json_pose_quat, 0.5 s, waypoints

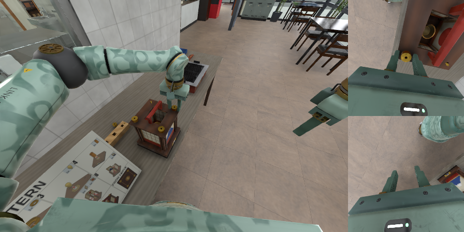R 352 -367 1131, 1 -1 -100, -50 86 -1, 46. L 504 36 1030, -1 0 -100, 30 95 0, 35. Base. Camera 127 6 1418, 64 5 -77, 8 -100 0
{"right": {"position": [0.352, -0.367, 1.131], "rotation": [0.002, -0.260, 0.966, -0.005], "gripper": 0.046}, "left": {"position": [0.504, 0.036, 1.030], "rotation": [0.007, -0.152, -0.988, 0.000], "gripper": 0.035}, "base": [0.000, 0.000, 0.000]}

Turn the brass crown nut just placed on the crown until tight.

{"right": {"position": [0.352, -0.366, 1.131]}, "left": {"position": [0.504, 0.036, 1.031], "rotation": [0.006, 0.365, -0.931, -0.002]}}
